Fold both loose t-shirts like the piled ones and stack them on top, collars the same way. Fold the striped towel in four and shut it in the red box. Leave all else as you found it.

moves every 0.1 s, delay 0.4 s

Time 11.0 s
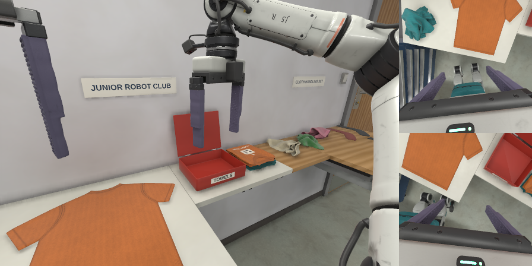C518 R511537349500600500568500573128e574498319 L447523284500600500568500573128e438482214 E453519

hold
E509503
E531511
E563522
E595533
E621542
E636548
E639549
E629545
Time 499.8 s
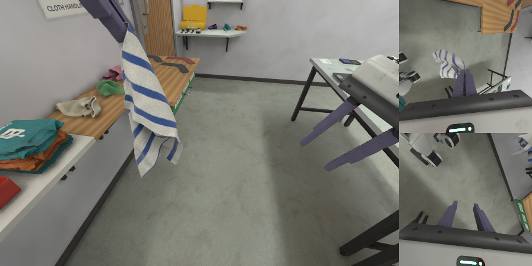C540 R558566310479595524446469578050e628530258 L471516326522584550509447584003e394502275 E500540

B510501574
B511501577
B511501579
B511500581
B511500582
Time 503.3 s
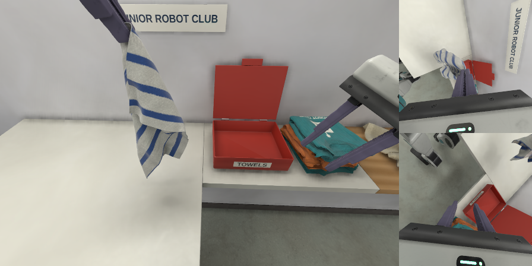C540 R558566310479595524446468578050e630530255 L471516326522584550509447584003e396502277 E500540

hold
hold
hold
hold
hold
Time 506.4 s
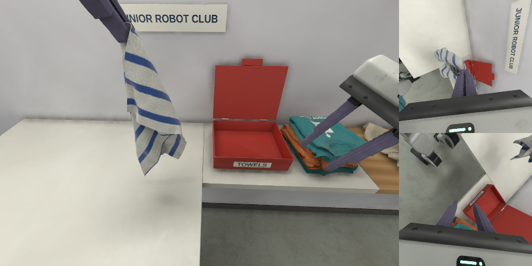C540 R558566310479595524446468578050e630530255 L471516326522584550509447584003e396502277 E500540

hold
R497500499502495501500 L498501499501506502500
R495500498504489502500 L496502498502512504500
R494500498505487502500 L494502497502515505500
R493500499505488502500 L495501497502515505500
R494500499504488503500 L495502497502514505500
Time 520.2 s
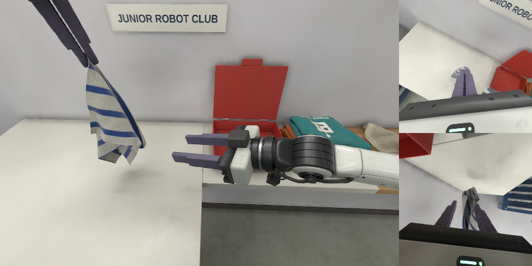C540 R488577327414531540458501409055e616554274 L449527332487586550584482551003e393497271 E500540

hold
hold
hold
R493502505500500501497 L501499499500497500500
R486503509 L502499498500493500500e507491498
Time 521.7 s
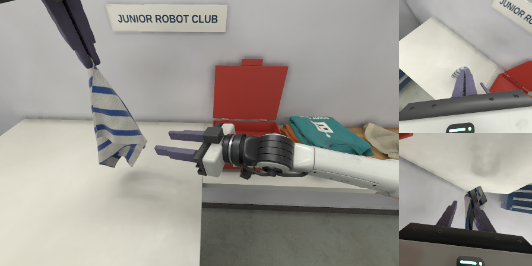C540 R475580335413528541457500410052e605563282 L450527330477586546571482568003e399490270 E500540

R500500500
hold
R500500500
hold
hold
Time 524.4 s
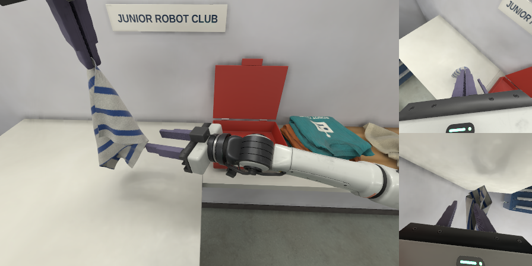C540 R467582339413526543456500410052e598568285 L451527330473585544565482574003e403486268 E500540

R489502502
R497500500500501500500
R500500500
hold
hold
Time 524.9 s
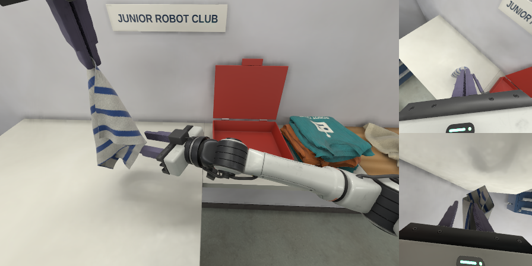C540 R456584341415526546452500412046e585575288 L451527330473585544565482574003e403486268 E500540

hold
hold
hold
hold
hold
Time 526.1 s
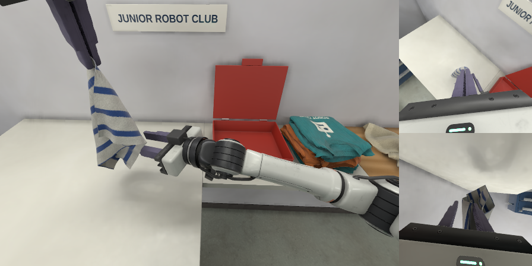C540 R456584341415526547452500412046e585576288 L451527330473585544565482574003e403486268 E500540

hold
R500500500
hold
hold
hold
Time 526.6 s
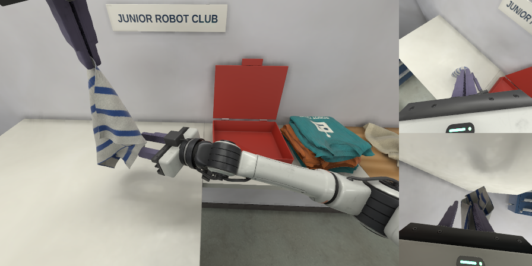C540 R454585341415526547452500412046e583577288 L451527330473585544565482574003e403486268 E500540

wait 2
R500500500500500500460
R500500500500500500460
R500500500500500500460
hold
R500500500500500500460
R500500500500500500490
R500500500500500500495
hold
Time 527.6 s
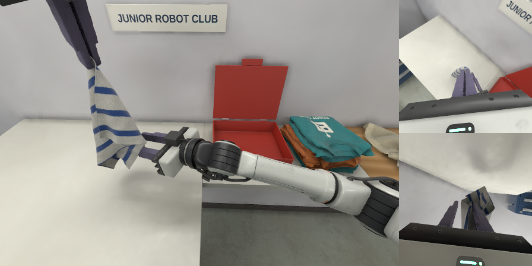C540 R454585341415526547452500412043e583577288 L451527330473585544565482574003e403486268 E500540

hold
hold
hold
hold
hold
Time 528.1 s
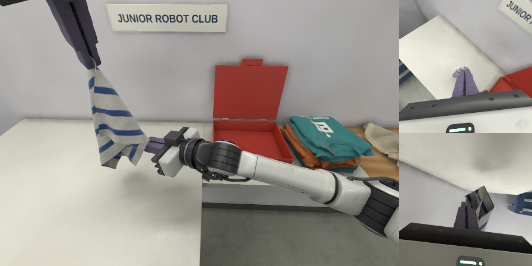C540 R454585341415526547452500412003e583577288 L451527330473585544565482574003e403486268 E500540

hold
hold
hold
hold
hold
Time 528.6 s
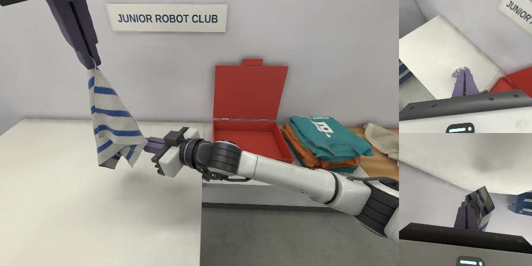C540 R454585341415526547452500412002e583577288 L451527330473585544565482574003e403486268 E500540

hold
hold
hold
hold
hold
hold
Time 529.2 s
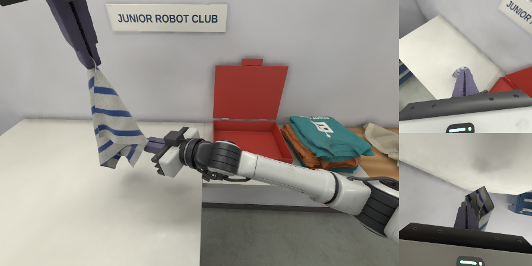C540 R454585341415526547452500412002e583577288 L451527330473585544565482574003e403486268 E500540

hold
R505498495499498498500 L498501495500507500500
R511495490498496496500 L495502490501514499500
R513494488498496495500 L494501489501516499500
R513494489498496495500 L495502489500515499500
R513495489498496495500 L496503490500515499500
R512494489498496495500e514471504 L494503489501516499500
R512494488498495494500e512469504 L494502489501516499500
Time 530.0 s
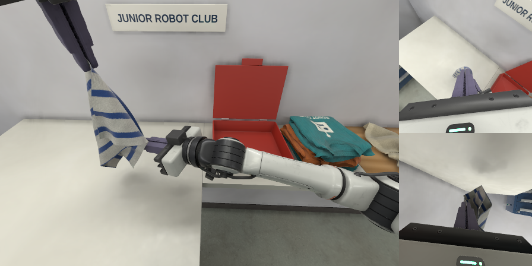C540 R457584339415529544454500411002e586573289 L450527327478585548572481566003e398488266 E500540

R512494489497495494500e512471502 L495502489500515499500
R513494489497496495500e511474500 L496502490500515499500
R513494489498496495500 L495502490500516499500
R511495488498496495500 L495503489500516499500
R511495489498496495500 L496505490501515499500
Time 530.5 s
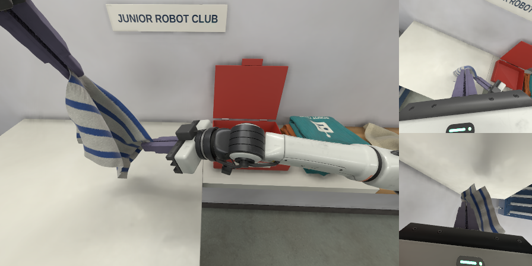C540 R464581333415539537461501408002e594559291 L447528322495585553589479541003e384497260 E500540

R511496488498495495500 L497506490501515499500
R511495489498495495500 L496505490500515499500
R511495489498496495500 L496505491500516499500
R510495489498496495500 L497504491501516499500
R511495489498496495500 L497505490501515499500e490515485
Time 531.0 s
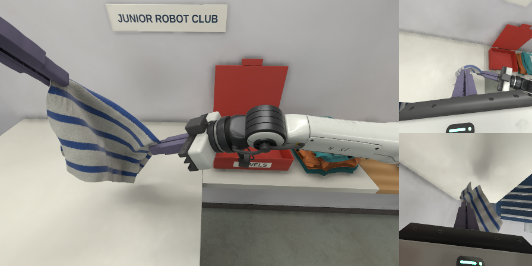C540 R471578326417548528468501405002e600547290 L444530316513584553596477513003e374507253 E500540

R511495488497496495500 L496505490501515499500
R511495488498496495500 L496505490500516499500
R511495489498496495500 L497506491500516499500
R510495489498496495500 L497507491501516499500
R509495489498495495500 L498508491501516499500
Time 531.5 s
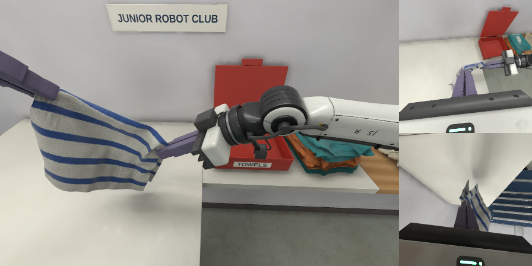C540 R477575320420557520476500403002e603540288 L442533310530582548595475483003e367517246 E500540

R509496489497495495500 L498509491501515499500
R509496489497496495500 L499510492501515500500
R509495489498496495500 L499510491501516500500
R509496489498496495500 L499509491500516499500
R509496489498496495500e499489499 L498509492500515499500
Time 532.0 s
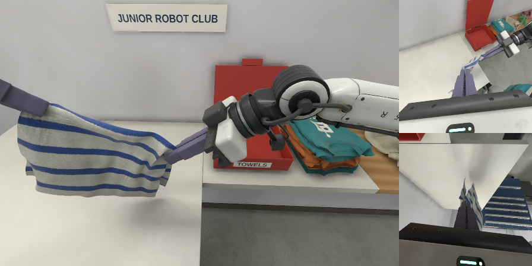C540 R483572314425565511483498401002e605536286 L441537305545581537585473455003e364525240 E500540

R509495489498496495500 L498509492501515499500
R509496488498496495500 L498509491501516499500
R509496488498496495500 L499510491501516499500
R508496489498496495500 L500511492501516499500
R508495489498496495500 L500513492501515500500
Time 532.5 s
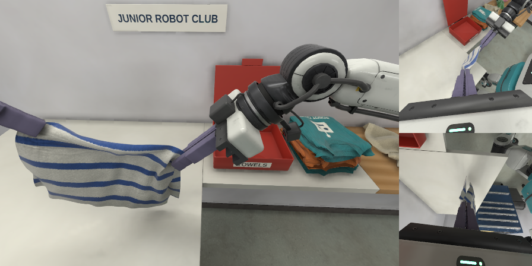C540 R488570307431572503490495401002e606532285 L440542300556580523568473431003e362530237 E500540

R508496488497496495500 L501513492501515500500
R508496488497495495500 L501513492501516499500
R508495489498495495500 L501513492500516499500
R508495488498496495500 L500513493500515499500
R508496488498496495500 L500513492501515499500
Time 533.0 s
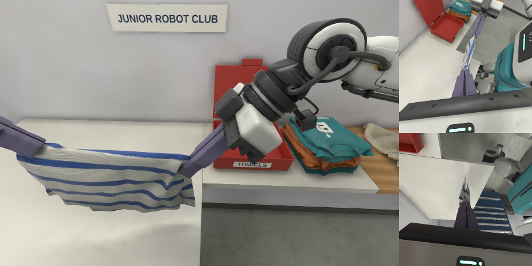C540 R492567301438578495497492400002e606529285 L440548296562578507543474414003e362532236 E500540

R507496488498496495500 L500513492501516500500
R507496489497496495500 L500513492501516500500
R508496490498496495500 L501512493501514499500e502496506
R505497493 L500507496500509499500
R502499497499499499500
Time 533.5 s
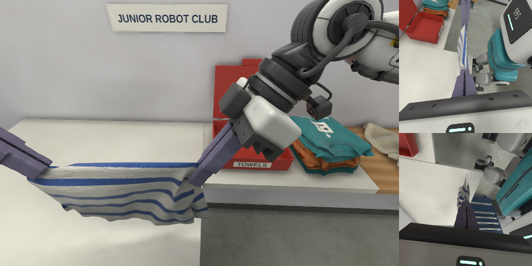C540 R497565294447584487505487401002e604525286 L440556291563577487512474404003e363533240 E500540

R501500500 L499500500500500501500
R500500501500500500500
hold
hold
hold
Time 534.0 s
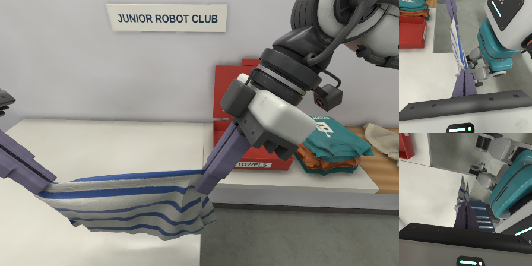C540 R500563290453586482508484402002e603523286 L440560288561576477495475403003e363532242 E500540

hold
hold
hold
hold
hold
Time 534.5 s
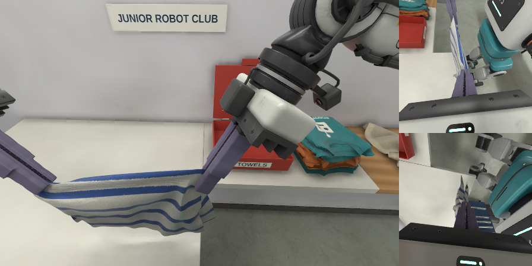C540 R499563290453586482508484402002e602523286 L440560288561576477495475403003e363532242 E500540

hold
hold
hold
hold
hold
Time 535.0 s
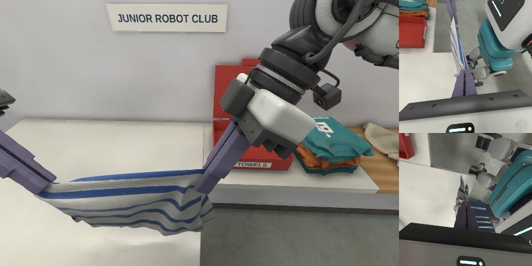C540 R499563290453586482508484402002e602523286 L440560288561576477495475403003e363532242 E500540

hold
hold
hold
hold
hold
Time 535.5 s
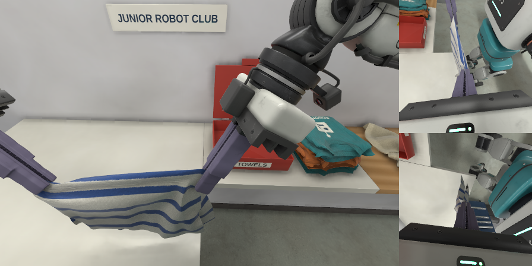C540 R499563290453586482508484402002e602523286 L440560288561576477495475403003e363532242 E500540

hold
hold
hold
hold
hold
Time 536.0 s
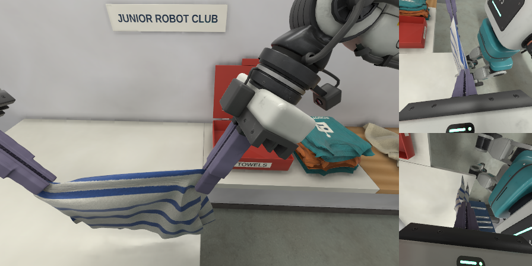C540 R499563290453586482508484402002e602523286 L440560288561576477495475403003e363532242 E500540

hold
R502504496499500495500 L500504496500500500500
R503508492499499490500 L500509492499500499500
R502509491499498488500 L499511491499499498500
R502509491498498487500 L499510491499499498500
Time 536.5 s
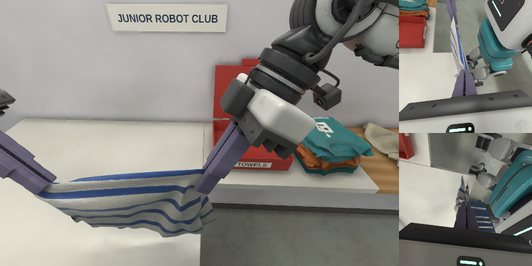C540 R499563290453586482508484402002e602523286 L440560288561576477495475403003e363532242 E500540

R503509491498499488500 L499509491498500498500
R503509491499499488500 L500510491498500498500
R503509491499498488500 L500510491499500498500
R502509492498498488500 L500509492499500498500
R501505495499499493500 L500505495
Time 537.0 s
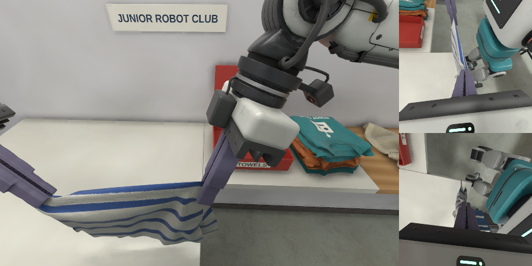C540 R500567286469593479508480402002e594519290 L441564285563574477494474404003e362534238 E500540

hold
hold
hold
R500500500
hold
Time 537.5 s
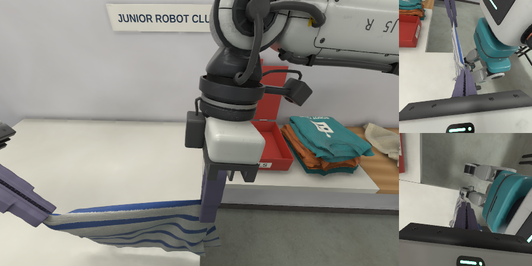C540 R502571282489597476506477403002e584514293 L441569280565571475493472404003e361537233 E500540

hold
hold
hold
hold
hold
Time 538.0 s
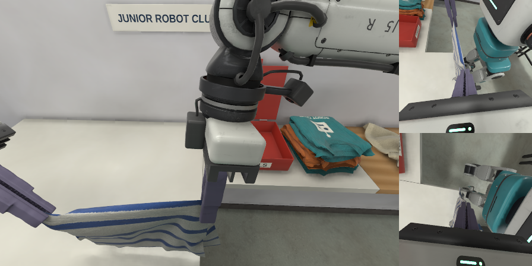C540 R502571282489597476506477403002e584514293 L441568280565571475493472404003e361537233 E500540

hold
hold
hold
hold
R500500500501500499500 L500501500503499495500
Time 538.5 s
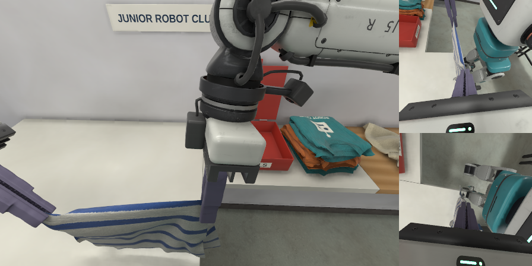C540 R502571282489597476506477403002e584514293 L441568280565571475493472404003e361537233 E500540

R501500500502500497500e495491498 L500501500506497490500
R501500500503500496500 L500501500507495488500
R500499501503500497500 L501500500507495488500
R501500501502500497500 L501500501507496488500
R501500501502500497500 L501501501507496488500
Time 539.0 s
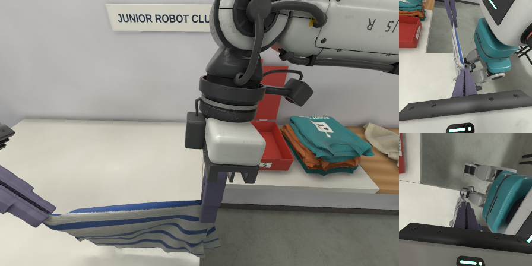C540 R502572282489597477505477403002e583514293 L441569280567570476493474404003e361538231 E500540

R501499500503499497500 L500501500507495488500
R501499500503499497500 L500500500507495488500
R501500500503500497500 L501501500507496489500
R500500501502500497500 L501501500507496490500
R500500500 L500500500504497493500
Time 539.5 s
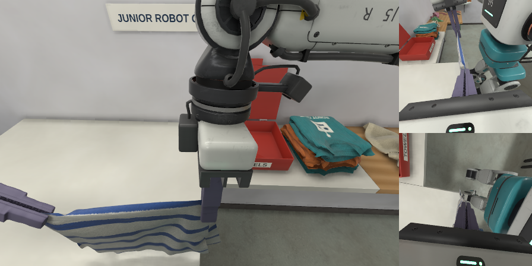C540 R502571282495598482504482402002e580510292 L441569281583554491497488401003e361544216 E500540

hold
R500500500500500500500
hold
L500500500
hold
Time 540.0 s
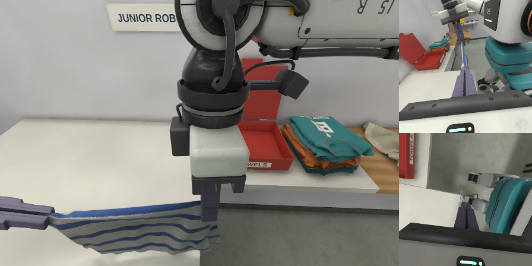C540 R503571283501599486504486401002e577507292 L441569281593537504504500400003e364548205 E500540

hold
hold
hold
hold
hold
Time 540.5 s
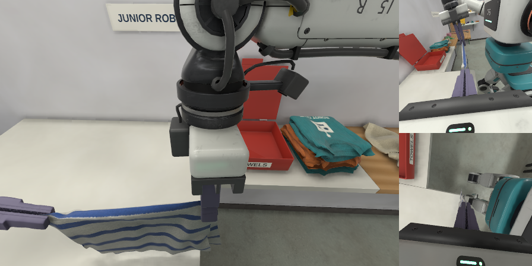C540 R502571283501599486504486401002e577507292 L441569281593537504504500400003e364548205 E500540

hold
R500506504499500500500 L498506504499501501500
R499511508498500500500 L496511508497502502500
R499513510498500500500 L495513510496503502500
R499513510498500500500 L496513510496503502500
R499513512497500500500 L497513512497502503500
R499514516497500500500 L497513516497502504500
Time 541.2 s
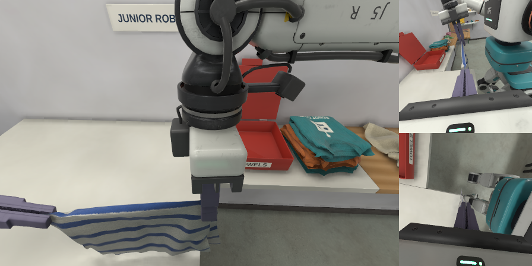C540 R502573284501599485504485401002e577508293 L441571282592538502503498400003e363547206 E500540

R500514517497500500500 L497514517496502505500
R500514516497500501500 L498514517496502505500
R500514516496500501500 L498514517497502505500
R500514517496500500500 L497514517497502505500
R499514517497500500500 L497514517496502505500
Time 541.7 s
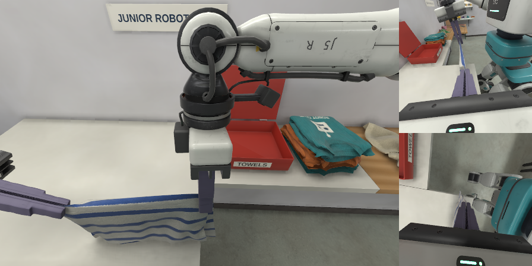C540 R502580291500598479504479402002e576514295 L439578289590543494498491400003e361543218 E500540

R499514517498500501500 L498513517496502505500
R500514517 L498513518497502506500
R500514518498500501500 L498514518497502506500e507492528
R500514518498500501500 L497514517497502506500e507492527
R500514518498500501500 L497513518497502506500e508493526
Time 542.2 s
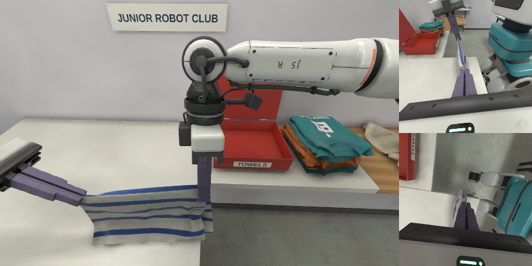C540 R501588300499596472504473404002e574522298 L438586298585550487494483402003e361540234 E500540

R500513517498500501500 L498514517497502506500
R500514517498500501500 L498514518497502505500
R500515518 L497515518497502506500
R500516518499501501500 L498515517497502506500
R499516518499501501500 L498515517497502506500e514504527
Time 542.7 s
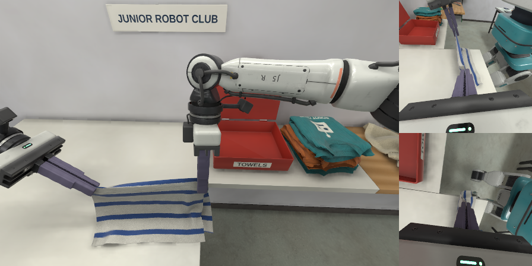C540 R500597310497595468505468405002e571530300 L438595309578558479492476403003e366536253 E500540

R499516518499500501500 L498516518497503506500e516506527
R500516518499500501500 L498516518497502506500
R500516518499500502500 L498515517497502506500
R500514516499500502500e495507500 L498514515497502506500e517509521
R500513515e487507500 L498514514498502505500
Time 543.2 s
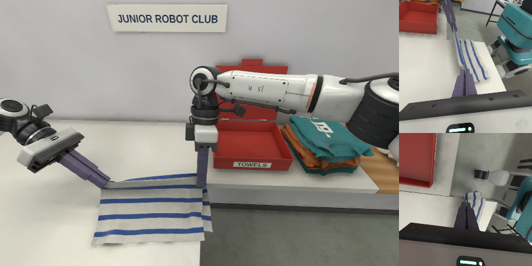C540 R500605319495594465505466406002e567535301 L437602318572564472490470405003e372537265 E500540

R499513515499500500500 L498514514498501505500
R499513513 L499512513498501505500
R500507508500501501500 L499506508
L499502502
R501500500500500500500
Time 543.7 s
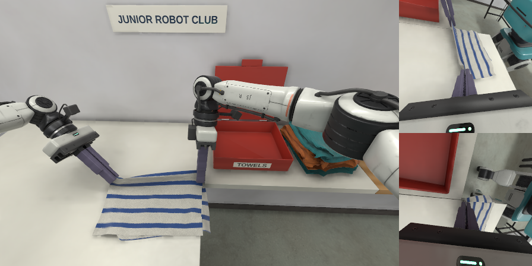C540 R499614329492592462506463407002e558542302 L436611327564569466490463408003e384542280 E500540

hold
hold
hold
hold
R500499501500500500515 L499498500500501500515
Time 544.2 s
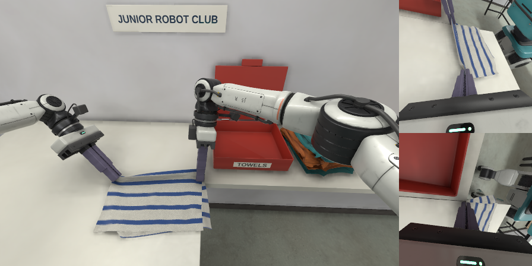C540 R499616330491592462506462408003e556543302 L436613329562570465490462408003e386543282 E500540

R500498501 L499496500
R501498501
R500498501501500500500
R499498505504500500500 L497498504
R499498509507500500500 L492498509
R499498511507500500500 L491498511
R499497511508501501500 L491497510501499501500
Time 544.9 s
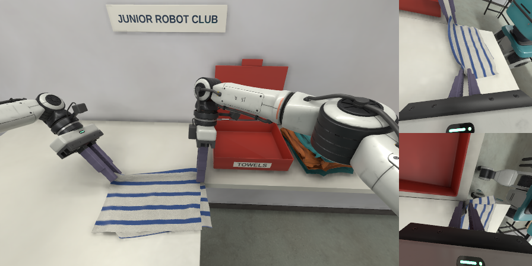C540 R499615331491592462506462408018e556543302 L436612329561570464490462408018e386542282 E500540

R500492510509501502500 L491491510504499504500
R501487509510501502500 L491484510508499506500
R500484509510501503500 L491482510510498507500
R500485507509501503500 L491483510509498507500e489479488
R500490504 L495489506505499504500
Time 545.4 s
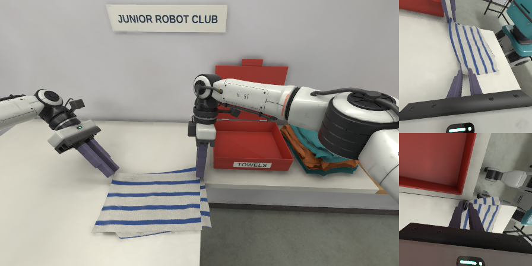C540 R499614335491596473505473404018e559540302 L432611334561571465490462408018e390543285 E500540

R500497501501500500500
hold
L500501500500500500500
R501499499500501501540 L501500500501500500516
R504497495500506503540 L504497500503503502500
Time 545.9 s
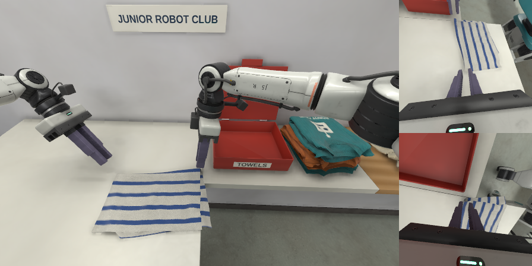C540 R499607339487598489504489401018e567534301 L428602339554581477496475403018e384534281 E500540

R507493491500511505540 L508494499505507503500
R508491489500513506540 L511493499507508503500
R508492489500514507540 L511494499507508503500
R508492488499514507528 L510494499507508503500
R509492489499514506500 L511493500507508503500
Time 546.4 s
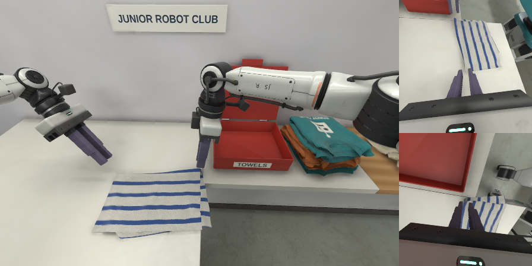C540 R500606338485598489501489401018e571534301 L429602339552582478495477403018e384534280 E500540

R508492489499514506500 L511494500507508503500
R508492489499514506500 L510494499507508503500
R509492489499514506500 L510494499507508503500
R508491488500514507500e527496484 L511494499507508503500
R508492489500514507500e526496483 L511494499507508503500
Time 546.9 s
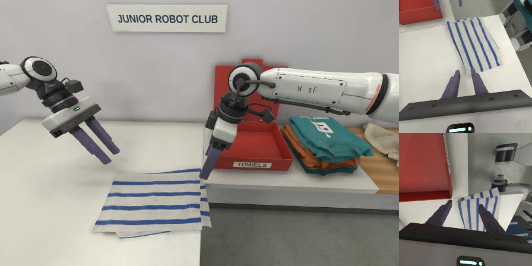C540 R504602332471596495476488404085e588532296 L435599338544588482481489402034e384530279 E500540

R508493489499513506500 L511494499507509503500e503489500
R507499488496512507500 L515497499506511503500e506491503
R506505488493512509500 L520501499506513502500e509496508
R505508488492511509500 L523504499506514502500
R505508488492511509500 L523503499506514502500
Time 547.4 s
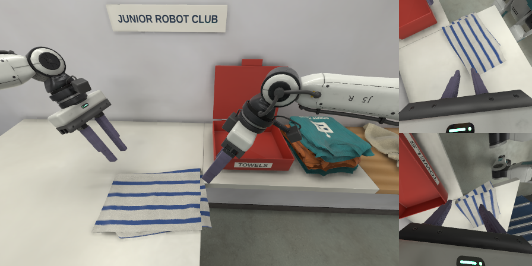C540 R509596325458591506450482415085e605531286 L441595338535593489464502407034e384525278 E500540

R505508487492511509500 L522503499506514502500
R505507487492511509500 L522503499506514502500
R505507488493511510500 L522503499506514502500
R505508488493511510500 L523502499506514501500
R505508487492511509500 L523502499506514501500e512497508
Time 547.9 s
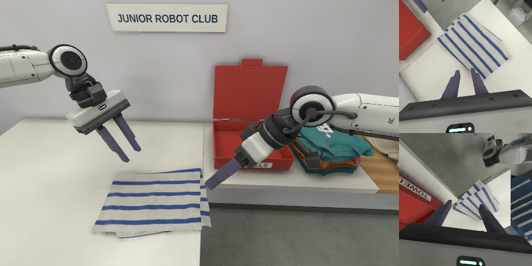C540 R512599319446584506438466429085e614535279 L451595337529595491444510418034e389523282 E500540

R505507487492512509500 L522503499506514502500e514494508
R505507488493512509500 L522503499506514502500
R505508488493511509500 L522503499506514502500
R502509489492509509500 L521504499504513503500
R499510490491507509500 L521505500503513503500
